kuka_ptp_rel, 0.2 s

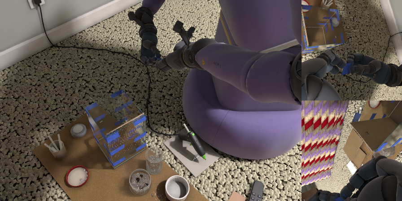R joints 49 12 -70 74 109 -40 53, 425 128 435, -49 83 25, 32 45 -84, 0, tips 17 34 106, 26 47 106, 7 47 106. L joints 46 73 -81 132 29 -13 134, 370 147 493, -15 -97 -19, -59 -7 81, 83, tips 17 31 90, 26 -113 92, 7 -113 92. Torso joints 16. Camera 457 747 942, -1 -65 -76, -100 2 0

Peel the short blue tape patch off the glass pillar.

; hold
